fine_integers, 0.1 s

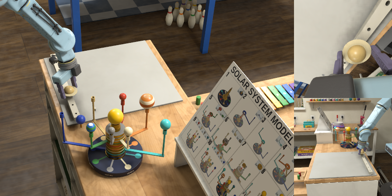R 524 178 55, 13 -15 -98, -76 -64 0, 60. Base. Camera 239 -1226 1236, 29 70 -66, 94 -35 4
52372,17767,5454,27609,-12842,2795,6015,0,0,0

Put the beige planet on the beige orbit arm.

52424,17769,5755,27617,-12843,2802,5043,-1,2,0
